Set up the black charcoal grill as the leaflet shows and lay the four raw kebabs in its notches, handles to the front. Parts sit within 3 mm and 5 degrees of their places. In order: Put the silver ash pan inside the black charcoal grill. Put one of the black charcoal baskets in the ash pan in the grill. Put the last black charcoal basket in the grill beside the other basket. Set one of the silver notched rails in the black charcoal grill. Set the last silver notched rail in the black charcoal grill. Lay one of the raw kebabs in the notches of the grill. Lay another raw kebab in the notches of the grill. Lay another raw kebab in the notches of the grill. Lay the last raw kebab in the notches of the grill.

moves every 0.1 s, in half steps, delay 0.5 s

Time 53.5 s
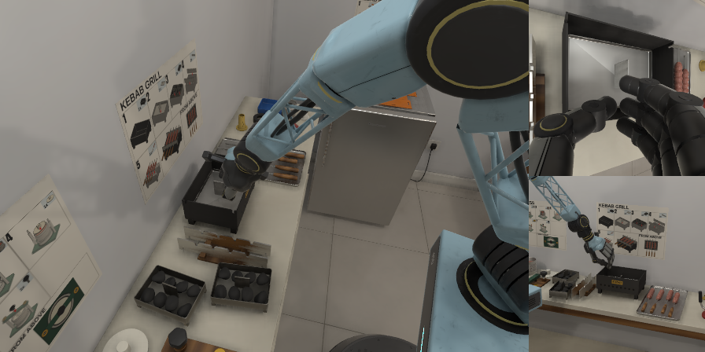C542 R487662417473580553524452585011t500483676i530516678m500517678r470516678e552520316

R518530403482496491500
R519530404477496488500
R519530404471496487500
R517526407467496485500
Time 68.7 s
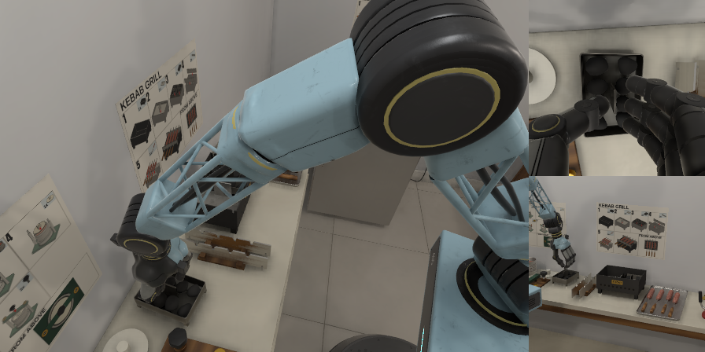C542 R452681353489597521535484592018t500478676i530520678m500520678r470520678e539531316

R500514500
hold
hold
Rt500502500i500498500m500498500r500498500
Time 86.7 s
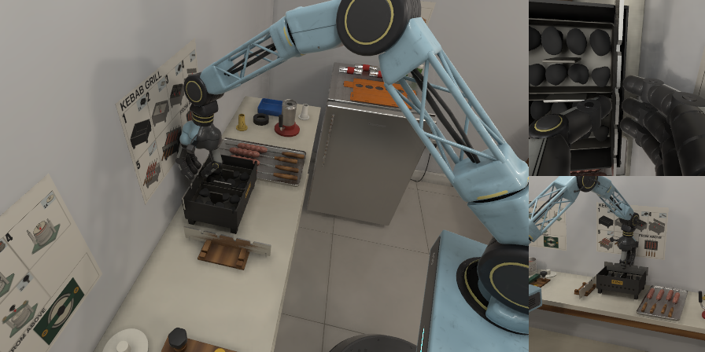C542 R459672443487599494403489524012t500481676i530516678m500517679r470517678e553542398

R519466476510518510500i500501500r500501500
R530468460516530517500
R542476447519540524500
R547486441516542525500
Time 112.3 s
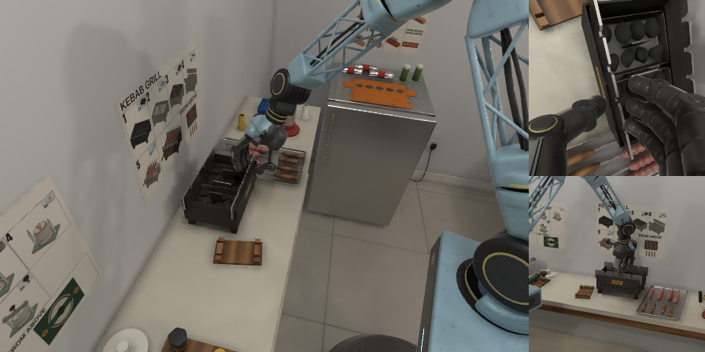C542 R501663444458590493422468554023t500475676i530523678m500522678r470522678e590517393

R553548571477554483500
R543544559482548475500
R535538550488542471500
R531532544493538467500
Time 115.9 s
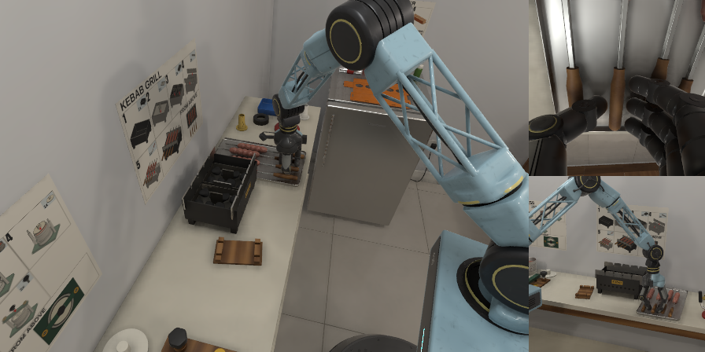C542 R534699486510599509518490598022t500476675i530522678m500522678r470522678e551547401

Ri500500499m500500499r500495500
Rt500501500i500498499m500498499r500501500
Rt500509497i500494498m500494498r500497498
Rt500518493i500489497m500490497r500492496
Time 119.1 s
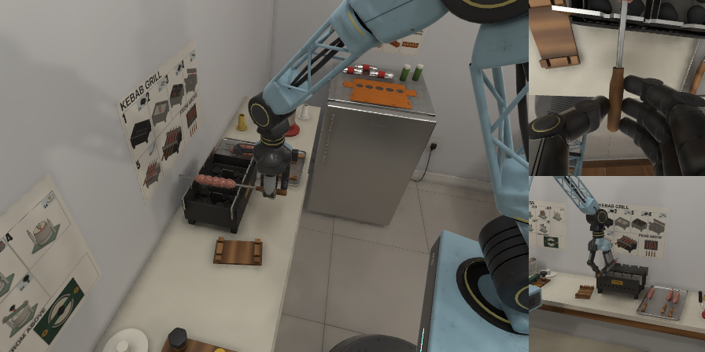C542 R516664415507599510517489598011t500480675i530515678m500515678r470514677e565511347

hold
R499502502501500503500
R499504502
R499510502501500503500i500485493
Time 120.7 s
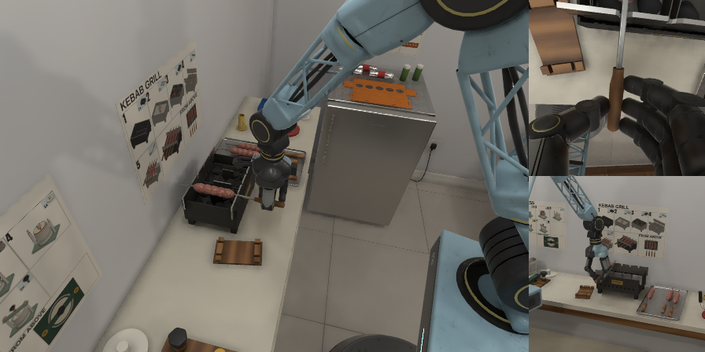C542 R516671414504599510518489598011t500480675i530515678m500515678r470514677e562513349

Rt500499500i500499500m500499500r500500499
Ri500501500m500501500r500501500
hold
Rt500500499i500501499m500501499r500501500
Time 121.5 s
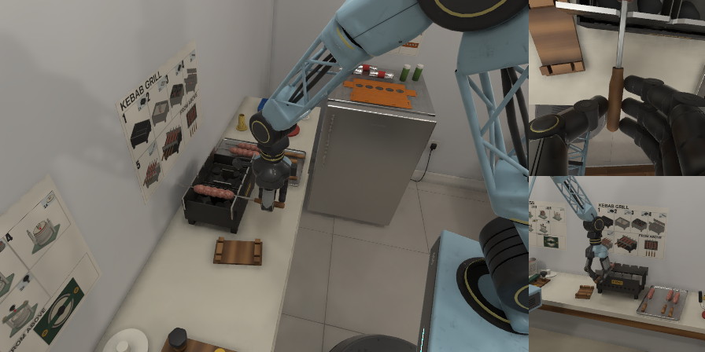C542 R516672414504599510518489598015t500478676i530517679m500516678r470515677e562513349

Rt500499500i500502500m500502500r500502500
Ri500502500m500503500r500503501
Rt500501501
Rr500503501
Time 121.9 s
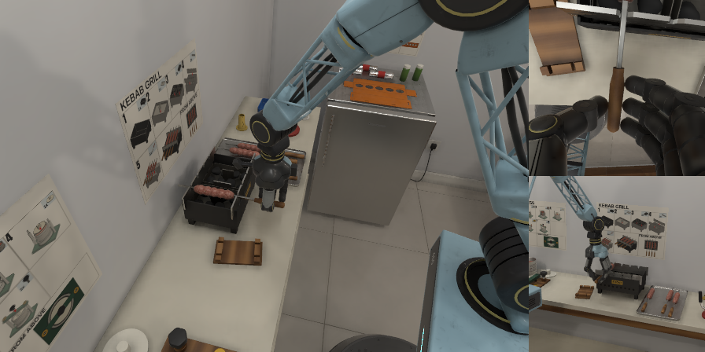C542 R516672414504599510518489598019t500476675i530519678m500519678r470518677e562513349

hold
Rr500501500
hold
R500494500
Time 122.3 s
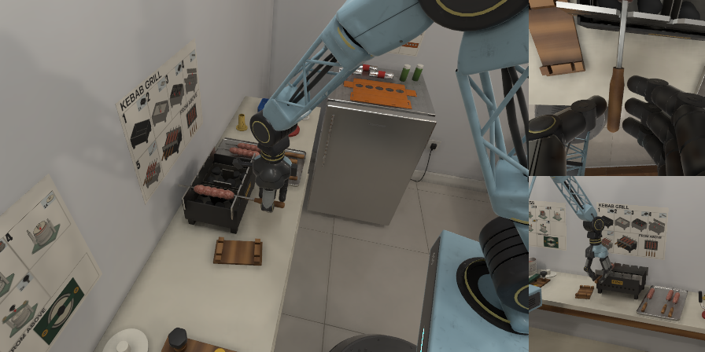C542 R516672414504599510518489598023t500475675i530521678m500521678r470520678e562513349

R500488500502500501500
R502478505506500506500
R507470513511500513500t500499500i500501500r500501500
R511466526517500518500
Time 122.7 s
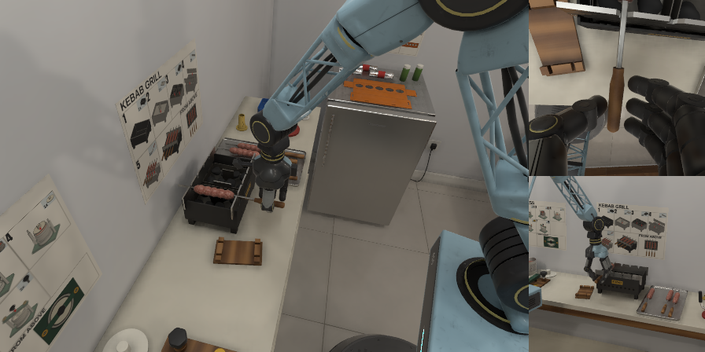C542 R516672414504599510518489598023t500476676i530522678m500522678r470522678e562513349

R515472535522500523500
R517484550525500525500
R518494559525500525500
R520502560522500523500
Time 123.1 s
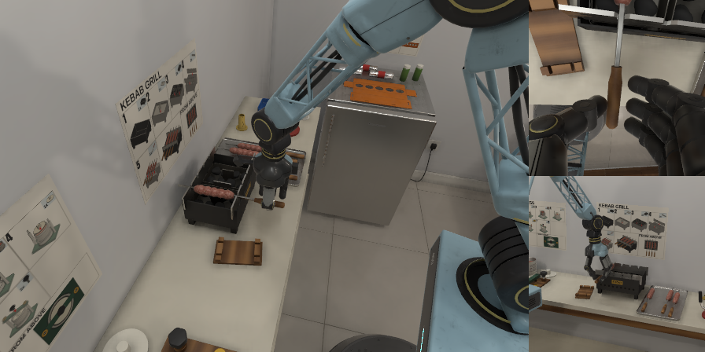C542 R516668415500599514518486597023t500476676i530522678m500522678r470522678e566511348

R517508557517500518500
R517512554515500515500
R516516556512500511500
R516518559510500510500
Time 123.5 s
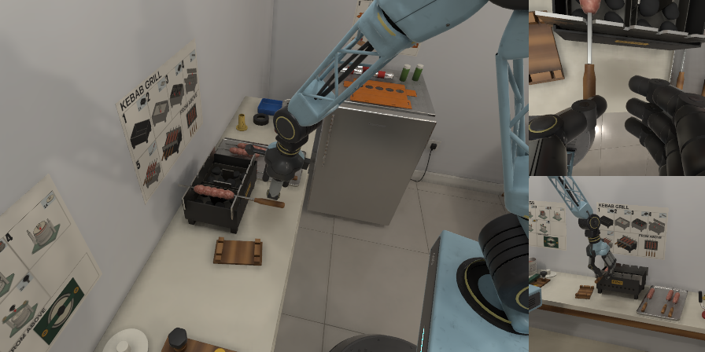C542 R519664424485594530521474594023t500475676i530523678m500522678r470523678e574507347

R516518559507500508500e501514557
R517524566503500504500e498518560
R517530575499500497500e496524572
R521536584494500490500
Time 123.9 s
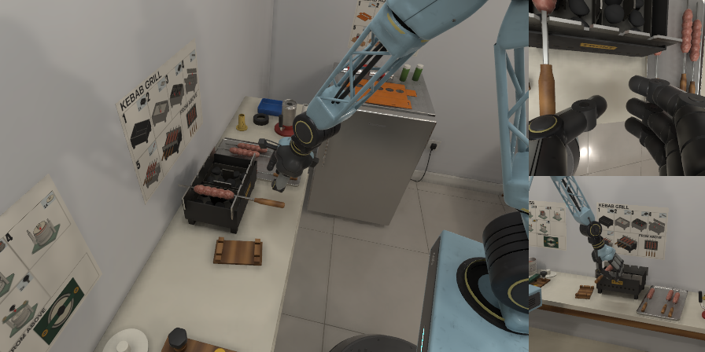C542 R522666436475589539524466591023t500475676i530523678m500522678r470523678e576507356

R519534580488500484500
R516534572482500479500
R513536570478502477500
R511538565477500474500
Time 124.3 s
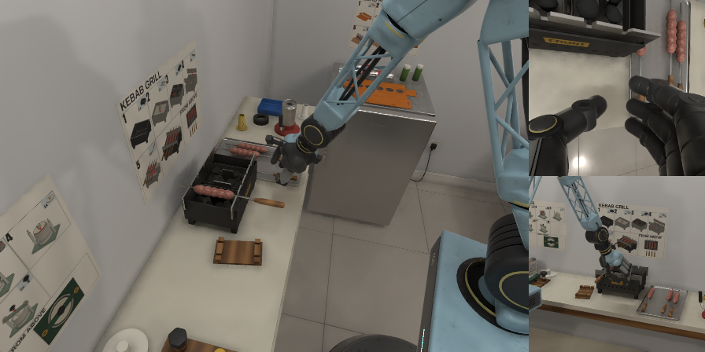C542 R525671448473587541525465590023t500475676i530523678m500522678r470523678e576511369

R509538555476500473500
R508538545476500473500
R507536538479500475500
R504530527483500480500
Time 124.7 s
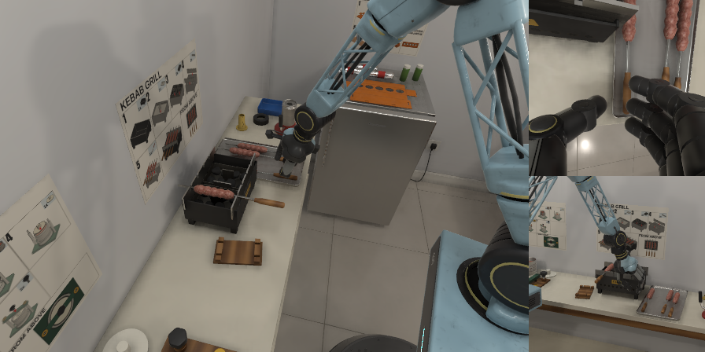C542 R529678463485594531521472594023t500475676i530523678m500522678r470523678e576518385

R501522514489500487500
R501512507495500493500
R501506503
hold
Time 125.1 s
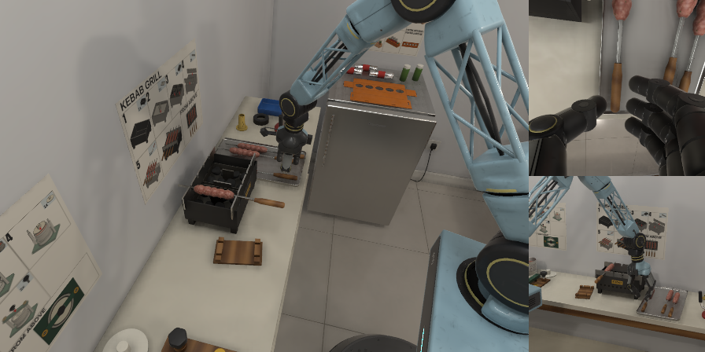C542 R531686472502599515517485597023t500475676i530523678m500522678r470523678e571529398

R501500498500500500500
hold
R500500500
R500504500
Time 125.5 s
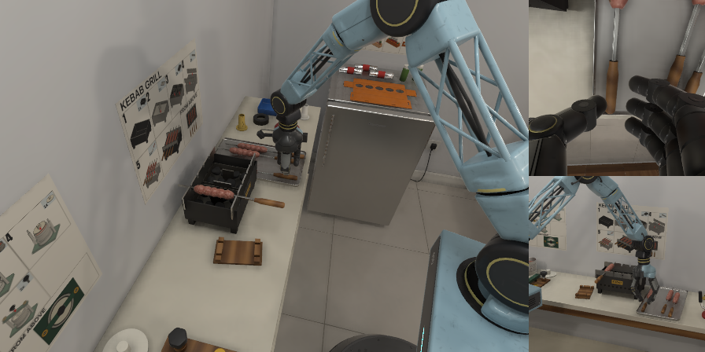C542 R532689474509599509516489598023t500475676i530523678m500522678r470523678e568534402

R502510501
R503520499498500499500
R503528499
R502530501
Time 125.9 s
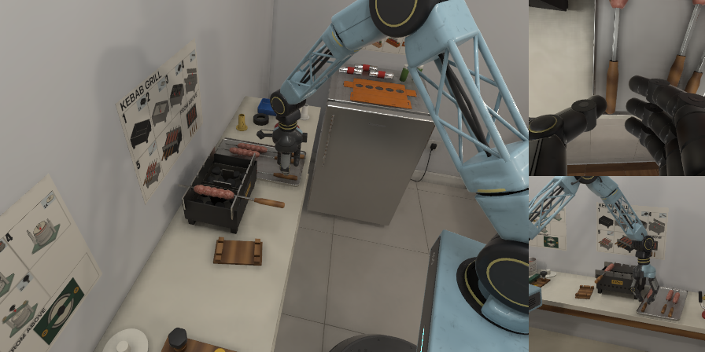C542 R532689474509599509516489598023t500475676i530523678m500522678r470523678e568534402

R502526501
R500518500
R500510500500498500500
R500504504500494500500
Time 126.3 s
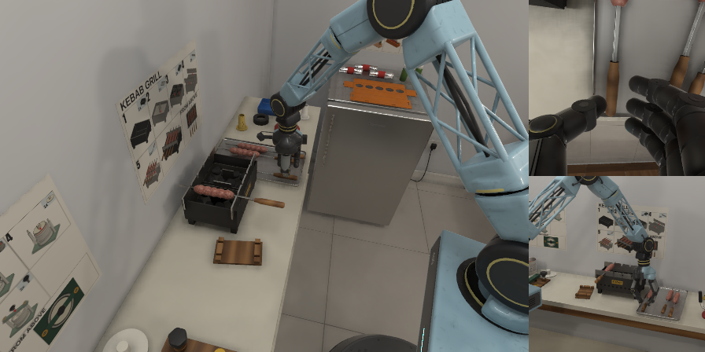C542 R532693474509599508516490598023t500475676i530523678m500522678r470523678e567536404

R502502510500490500500
R503502515500490500500
R501500514500490500500
R500502504500496500500
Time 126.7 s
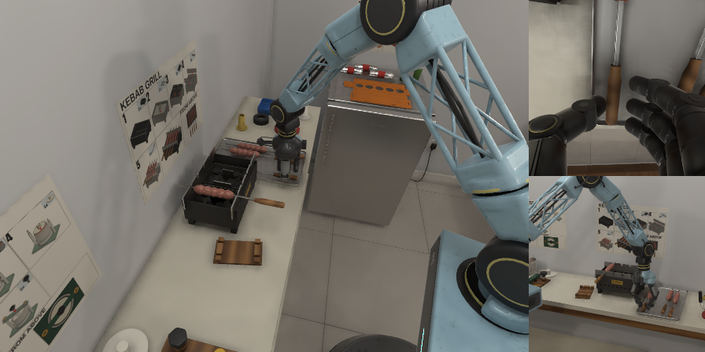C542 R532697474509599508516490598023t500475676i530523678m500522678r470523678e565538405

R498506495500502500500
R499512493
R499514497
R500510500
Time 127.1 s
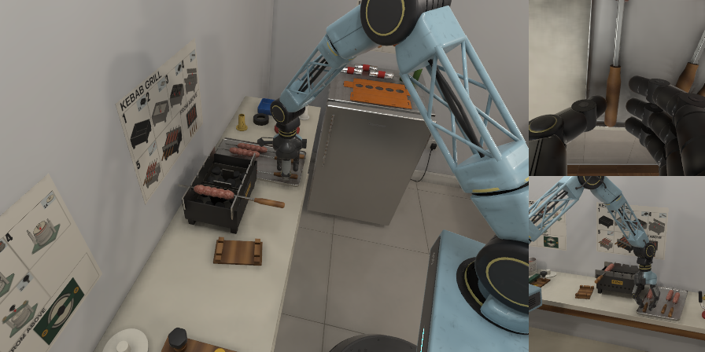C542 R533697477509599509509490599023t500475676i530523678m500522678r470523678e567539407

R500506500
hold
Rt500503500i500496500m500497500r500496500
Rt500504500i500494500m500495500r500495500
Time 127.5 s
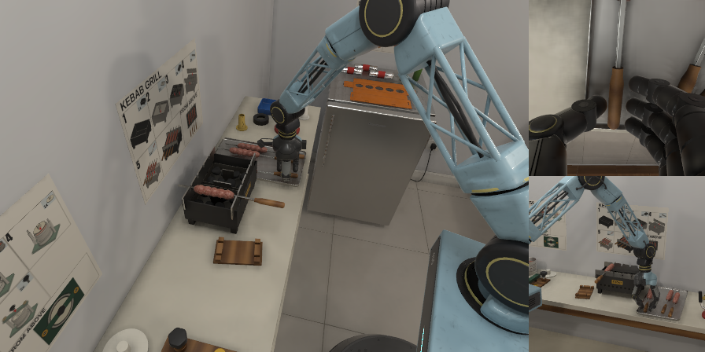C542 R532699476509599509510490599023t500475676i530523678m500522678r470523678e566540407

R499504502502500501500t500504500r500495500
Rt500504500i500494500m500495500r500495500
R500504500t500499501i500494500m500495500r500495500
Rt500499500i500499499m500499500r500495500
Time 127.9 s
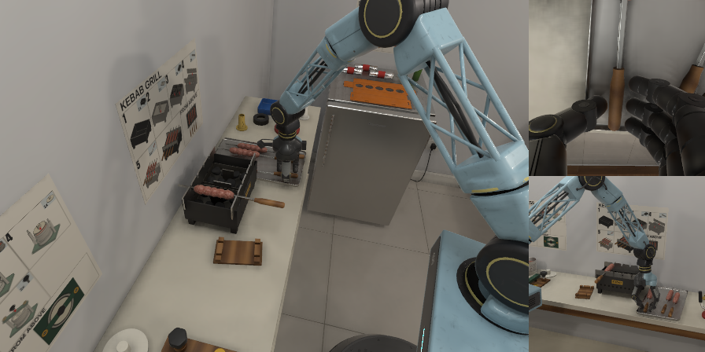C542 R532699476509599508510491599022t500476676i530522678m500522678r470522678e566540408

Rt500501500i500497499m500499500r500499500
Rt500509497i500493497m500495498r500496498
Rt500518493i500489496m500491496r500492496
Rt500524490i500486495m500487495r500488495
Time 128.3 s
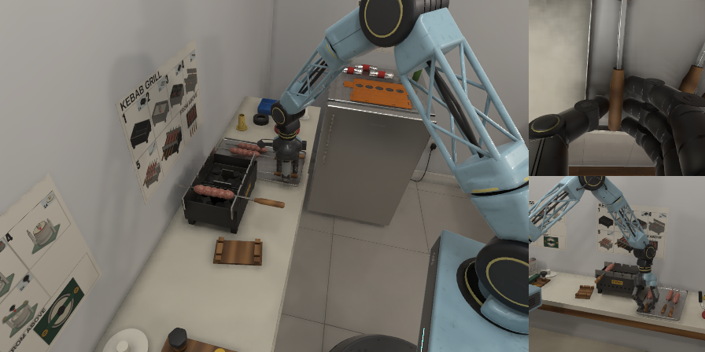C542 R532699476508599509510491599015t500479676i530517679m500517678r470516678e566540408

hold
Rt500522490
R499494502
R499482502
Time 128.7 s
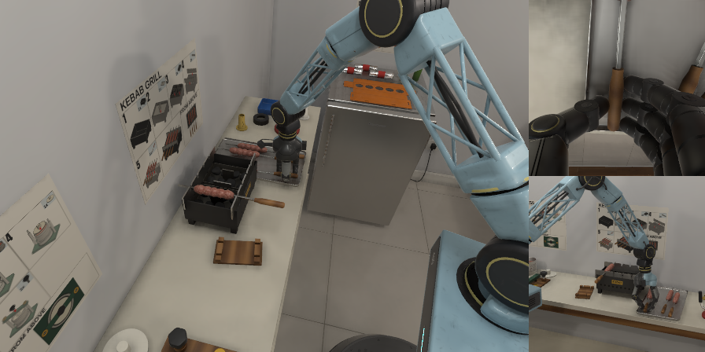C542 R532699476508599509510490599013t500479675i530516678m500515678r470514678e566540408

R500454500
R500426500e528458477
R500402500e539448469
R501392498
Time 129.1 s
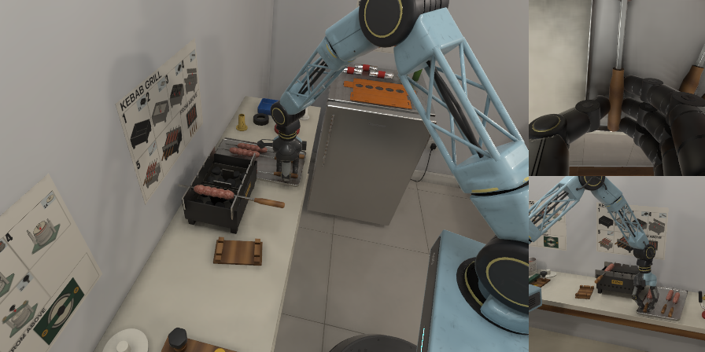C542 R532699476508599509510490599011t500480675i530515678m500515678r470514678e566540408

R497392489499502502500
R493398476i500486494r500490496
R487418452499502502500
R482436432499504502500
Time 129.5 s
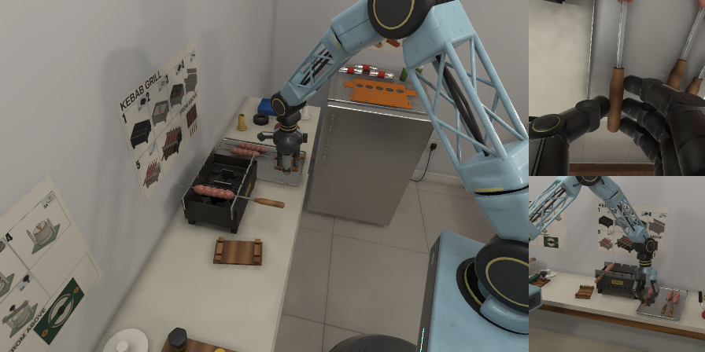C542 R532687476509599509510490599011t500480675i530516679m500515678r470514677e570533403

R477456411501504503500
R476470404500504504500
R475486398
R473494397498504504500
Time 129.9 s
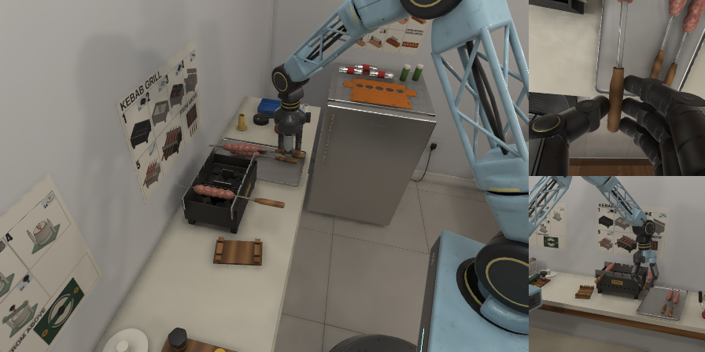C542 R531667472508599509511490599011t500480675i530516679m500515678r470514677e577522393

R472502399
R473506402
R477512411499502502500
R479518421500504504500e498490474
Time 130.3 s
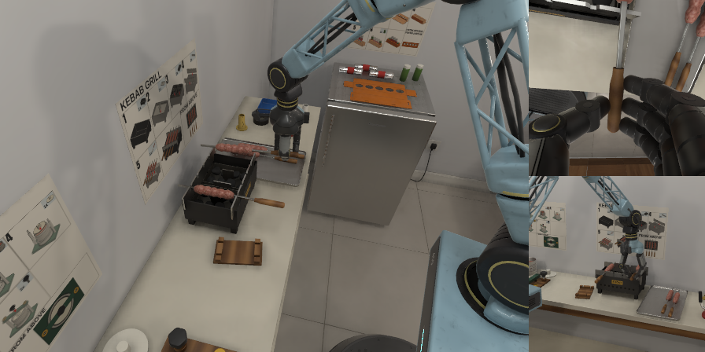C542 R526660453507599509514490599011t500480675i530516679m500515678r470514677e578514380

R484518444
R493514467
R496506486
hold
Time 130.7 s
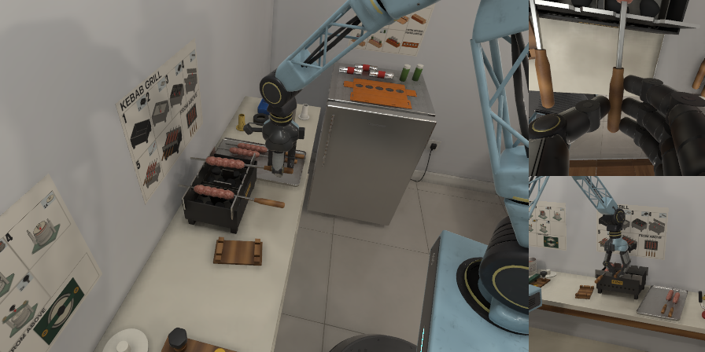C542 R520661434506599509516490598011t500480675i530515679m500515678r470514677e577511370

R501498498
hold
hold
hold
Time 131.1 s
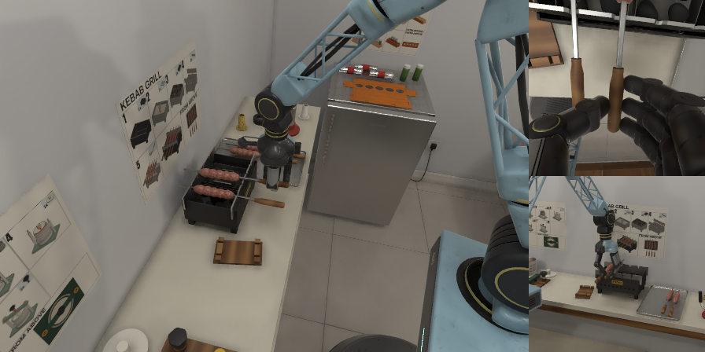C542 R518664425505599509517490598011t500480675i530515679m500515678r470514677e576510368

R500502500501500503500
R500506500
R502512501500500504500
R501514503
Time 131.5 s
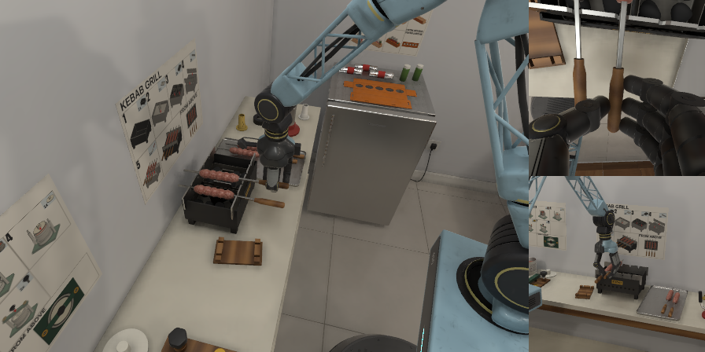C542 R518664425505599509517490598011t500480675i530515679m500515678r470514677e576510368

R501518503500500504500i500485494m500488495r500491497
R500520500
R500520500
R500516500
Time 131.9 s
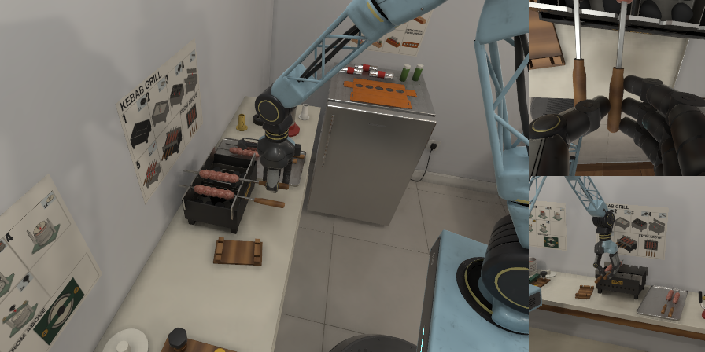C542 R518666425504600509517491598011t500480675i530515679m500515678r470514677e576510369

R500512500501500503500
R500508500
R500502500502500501500
hold
